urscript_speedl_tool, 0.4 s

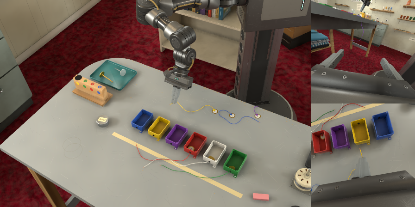R -14 1133 1059, -26 88 -40, -84 0 55, 0. L 674 1317 1088, -99 13 7, 7 3 100, 110. Camera 2062, -6 73 68, 100 8 0

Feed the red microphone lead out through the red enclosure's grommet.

speedl(in_tool([0.036, 0.001, 0.020, 0.00, 0.01, 0.00]), a=5) # right
rq_move(255) # right
speedl(in_tool([0.000, 0.000, 0.000, 0.00, 0.00, 0.00]), a=5) # left
rq_move(0) # left
